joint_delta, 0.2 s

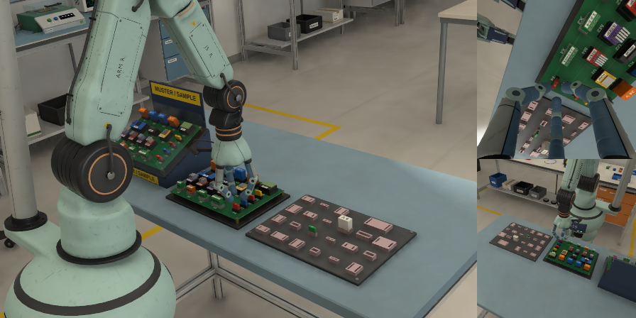R joints 4 13 135 1 25 -4, 320 -21 63, 0 0 -100, 100 0 0, 20, tips 0 -18 147, 15 9 146, -16 9 147. Torso joints 286. Base. Camera -528 -937 740, 62 66 -43, 69 -72 -9

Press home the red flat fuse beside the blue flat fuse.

R498523506490467508501t500499499i500500500m500500500 B500500500
